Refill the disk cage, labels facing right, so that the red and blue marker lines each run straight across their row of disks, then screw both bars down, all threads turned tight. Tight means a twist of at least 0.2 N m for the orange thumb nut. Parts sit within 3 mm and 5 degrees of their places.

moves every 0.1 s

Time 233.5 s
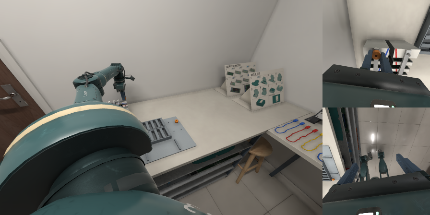C537 R592557257501600500560500420110e612515185 L431603417501600500509500400023e431544342 E554536

L500500500500554500500
L500500500500553500500
L500500500500554500500
L500500499500554500500
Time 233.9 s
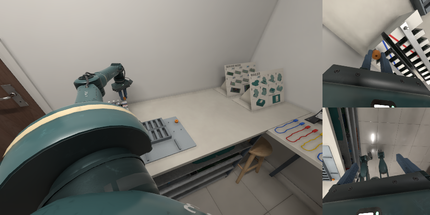C537 R592557257501600500560500420110e612515185 L431603418501600499442500418023e431544343 E554536

L500500499500550500500
L500500500500531500500
L500500500500512500510
L500500500500502500508
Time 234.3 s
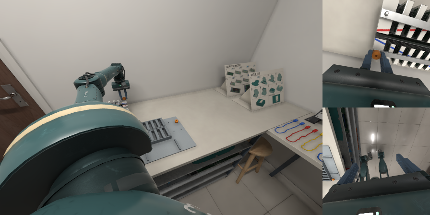C537 R592557257501600500560500420110e612515185 L431603418500600499407500463024e431544343 E554536

hold
hold
L500499500500496500500
L500499500500477500500
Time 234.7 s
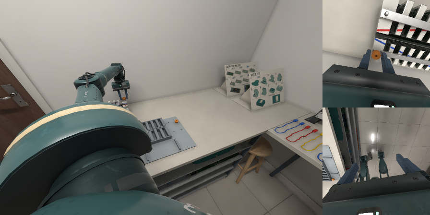C537 R592557257501600500560500420110e612515185 L431603418500600499408500462031e431544343 E554536

L500500500500457500500
L500500500500449500500
L500500500500447500500
L500500500500446500500
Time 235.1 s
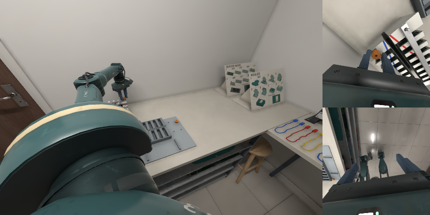C537 R592557257501600500560500420110e612515185 L431603417500600499455500411031e431544343 E554536

L500500500500447500500
L500500500500447500500
L500500500500447500500
L500500500500446500500
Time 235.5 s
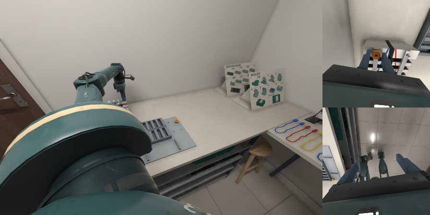C537 R592557257501600500560500420110e612515185 L431603417501600499532499405031e431544343 E554536

L500500500500446500500
L500500500500447500500
L500500500500446500500
L500500500500446500500
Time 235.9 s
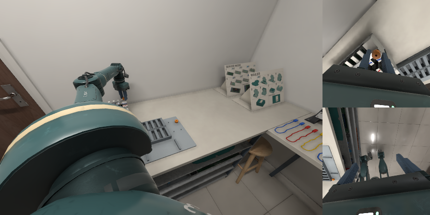C537 R592557257501600500560500420110e612515185 L431603417501600499591499458031e431544342 E554536

L500500500500446500500
L500500500500446500500
L500500500500446500500
L500500500500447500500
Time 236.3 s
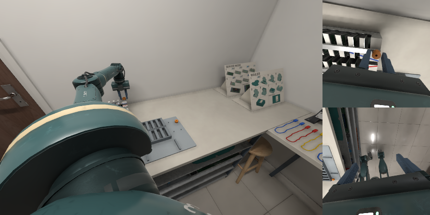C537 R592557257501600500560500420110e612515185 L431603417501600500593499537031e431544342 E554536

L500500500500446500500
L500500500499446500500
L500500500499447500500
L500500500500447500500
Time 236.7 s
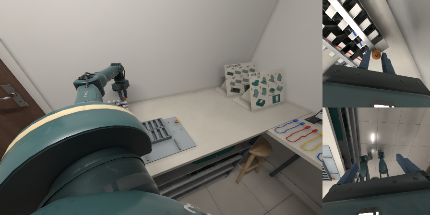C537 R592557257501600500560500420110e612515185 L431603417501600499547500588031e431544343 E554536

L500500500500446500500
L500500500500446500500
L501501500500446500500
L500500500500447500500
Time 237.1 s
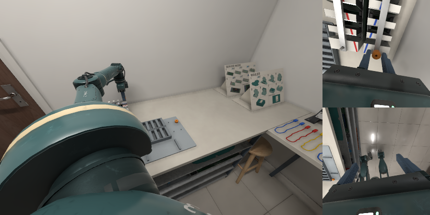C537 R592557257501600500560500420110e612515185 L431603417500600500459500591031e431544342 E554536

L500500500500450500500
L500500500500468500500
L500500500
hold
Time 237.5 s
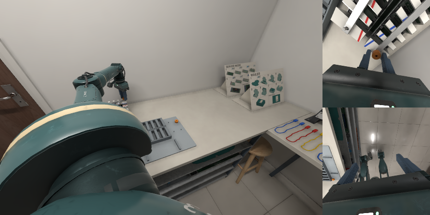C537 R592557257501600500560500420110e612515185 L431603417500600500422500562031e431544342 E554536

hold
L500500500500500500469
hold
hold
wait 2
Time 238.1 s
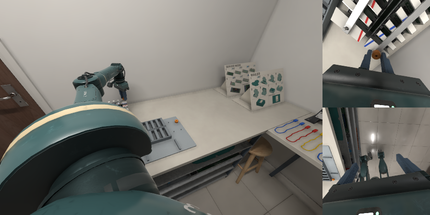C537 R592557257501600500560500420110e612515185 L431603418500600500422500562024e431544342 E554536

hold
hold
hold
L500500500500512500500
L500500500500533500500
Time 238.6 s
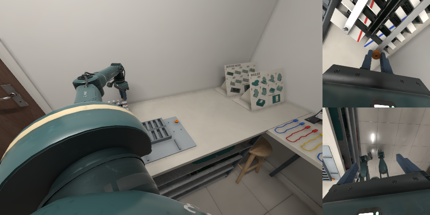C537 R592557257501600500560500420110e612515185 L431603418500600500426500568023e431544342 E554536

L500500500500548500500
L500500500500554500500
L500500500500554500500
L500500500500554500500
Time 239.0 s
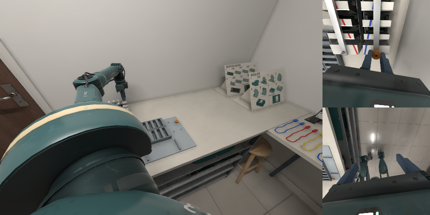C537 R592557257501600500560500420110e612515185 L431603418501600500493500600023e431544342 E554536

L500500500500554500500
L500500499500554500500
L500500499500553500500
L500500499500554500500
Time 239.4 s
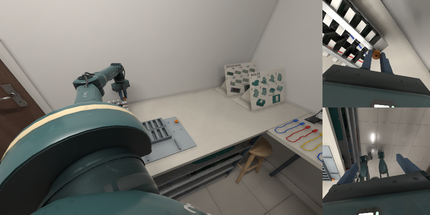C537 R592557257501600500560500420110e612515185 L431603417501600500559500581023e431544342 E554536

L500500499500554500500
L500500499500554500500
L500500499500554500500
L500500499500553500500
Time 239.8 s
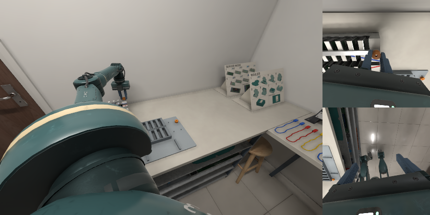C537 R592557257501600500560500420110e612515185 L431603417501600500600499503023e431544342 E554536

L500500499500554500500
L500500499500554500500
L500500499500554500500
L500500499500554500500
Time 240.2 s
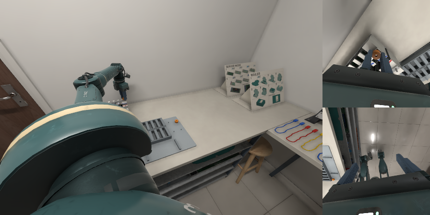C537 R592557257501600500560500420110e612515185 L431603417501600500578499438023e431544342 E554536

L500500499500554500500
L500499499500553500500
L500499499500553500500
L500499499500554500500
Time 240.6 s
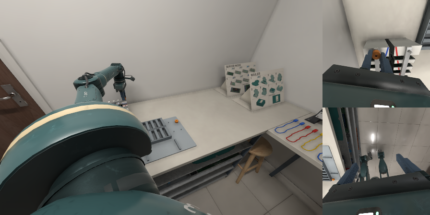C537 R592557257501600500560500420110e612515185 L431603417501600499499499400023e431544342 E554536

L500499500500554500500
L500499500500554500500
L500499500500553500500
L500499500500553500500
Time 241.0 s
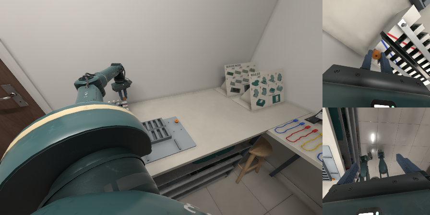C537 R592557257501600500560500420110e612515185 L431603417500600499428500431023e431545343 E554536

L500499500501543500500
L500499500501521500500
L500499500500505500510
L500499500500500500508
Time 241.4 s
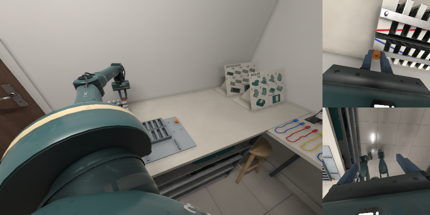C537 R592557257501600500560500420110e612515185 L431603417500600500407500464023e431544342 E554536

hold
hold
L500501500500488500500
L500501500500467500500
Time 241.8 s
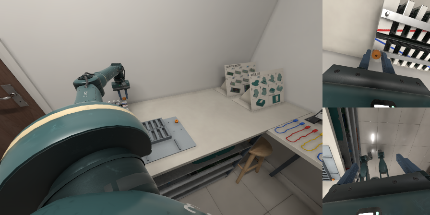C537 R592557257501600500560500420110e612515185 L431603417500600500410500457031e431544342 E554536

L500500500500452500500
L500500500500446500500
L500500500500446500500
L500500500500446500500
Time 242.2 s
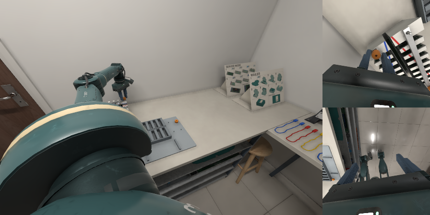C537 R592557257501600500560500420110e612515185 L431603417500600500464500407031e431544342 E554536

L500500500500447500500
L500500500500446500500
L500500500500446500500
L500500500500446500500
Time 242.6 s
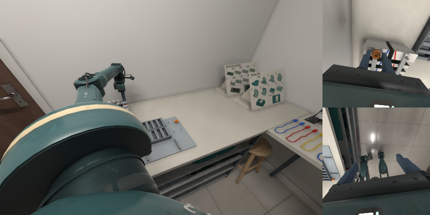C537 R592557257501600500560500420110e612515185 L431603417500600499532499405031e431545343 E554536

L500500500500446500500
L500500500500446500500
L500500500500446500500
L500500500500447500500
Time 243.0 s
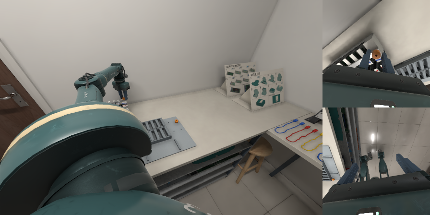C537 R592557257501600500560500420110e612515185 L431603417500600499595499468031e431545343 E554536

L500500500500446500500
L500500500500446500500
L500499500500446500500
L500499500500447500500
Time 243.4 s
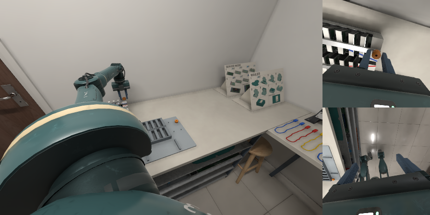C537 R592557257501600500560500420110e612515185 L431603417501600499593500537031e431545343 E554536

L500500500500447501500
L500500500500447501500
L500500500500446500500
L500500500500447500500
